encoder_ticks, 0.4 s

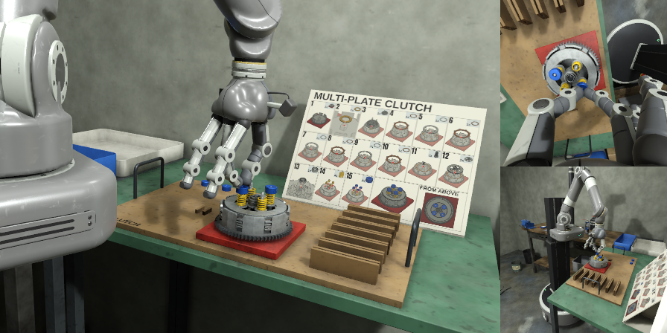R joints -57 20 -55 128 12 50 146, 462 49 133, 0 0 -100, -100 -9 0, 0, tips 0 -13 176, 30 102 173, 0 10 178, -30 102 173. Torso joints 782. Camera -69 -545 360, 66 71 -25, 74 -66 7
1405,2279,1418,3502,2179,2618,3712,0,0,-13,176,30,102,173,0,10,178,-30,102,173,782

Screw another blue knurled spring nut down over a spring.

1531,2234,1562,3501,2096,2595,3224,6,0,-16,176,30,124,156,0,14,178,-30,124,156,782
